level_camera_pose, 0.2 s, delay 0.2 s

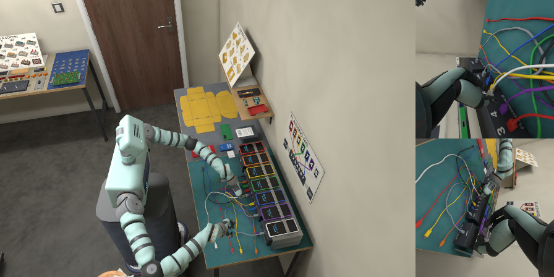R 78 1411 648, 56 82 -11, 19 0 98, 11, tips 15 23 91, 14 56 92, 6 37 63. L 160 1552 931, 55 82 14, -25 0 97, 4, tips 12 -28 104, 13 -51 105, 6 -38 53. Base. Camera 1635, -3 75 67, 100 3 0
R520853412556582489519500598011t500500500i500500500m500500500 L540888483555582514475500597004t500500500i500500500m500500500 B500500500

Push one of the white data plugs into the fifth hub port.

R520853412556582489519500598010i500499500 L545896481557581511481500598000t503480492i504520491
